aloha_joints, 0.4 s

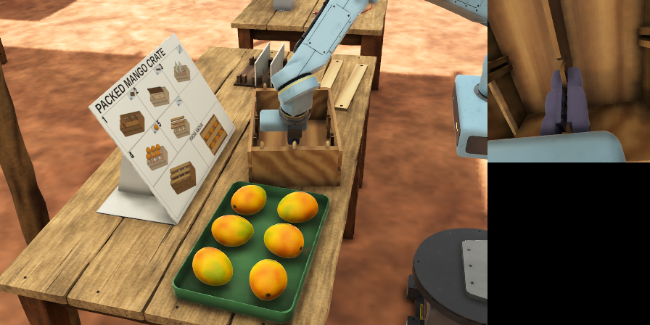R joints -28 58 18 78 -61 74 -60, 559 311 72, 8 -37 -93, -98 -22 0, 3. Torso joints 530. Camera 348 1374 708, 25 -80 -54, -96 -28 -4
[-0.492, 1.016, 0.317, 1.366, -1.061, 1.300, -1.040, 0.04, 0.530]

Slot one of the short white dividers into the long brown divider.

[-0.497, 1.020, 0.312, 1.364, -1.066, 1.304, -1.038, 0.30, 0.530]
